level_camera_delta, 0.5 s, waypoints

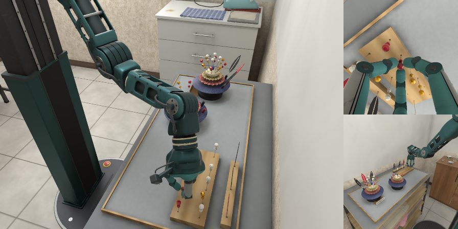R 25 592 410, -2 100 2, -17 -3 98, 13, tips 0 -15 152, 12 7 153, -13 7 152. Base. Camera 675, -1 63 78, 100 1 0

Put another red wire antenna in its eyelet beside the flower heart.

R500480500500500500487t500509497i488493495m511493495 B500500500
